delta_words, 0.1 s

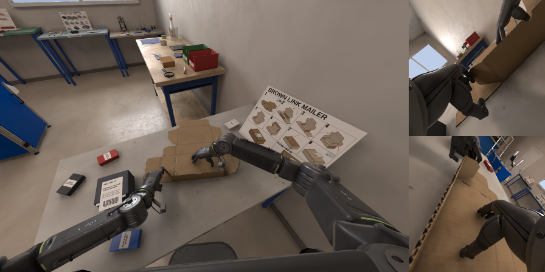R -7 596 363, -2 100 1, -97 -2 24, 81, tips 13 -8 103, 18 90 104, 3 90 105, -10 89 102, -23 88 86. L -189 584 272, 4 91 41, -9 41 -91, 25, tips 14 -14 90, 13 -67 91, 5 -37 63, -8 -34 56, -18 -33 50. Base. Camera 609, 0 73 68, 100 0 0

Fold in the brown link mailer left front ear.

R right 1 down 9 tipnear 1 tipright 1t500502500i500500500m499500501r500500500l500500500 L right 15 up 11 away 6 tipnear 7 open 8t499506501i499492500m500500500r500500500l500500500 B500500500
